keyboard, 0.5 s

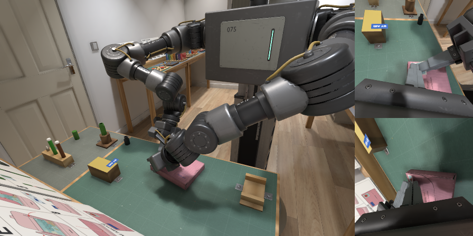R -93 419 510, -30 76 -58, 48 65 60, 0. L -107 419 484, -48 67 56, 76 0 65, 0. Camera 1265, -4 46 89, 100 8 0

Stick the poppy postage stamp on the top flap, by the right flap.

R> f1 z8 L> f7
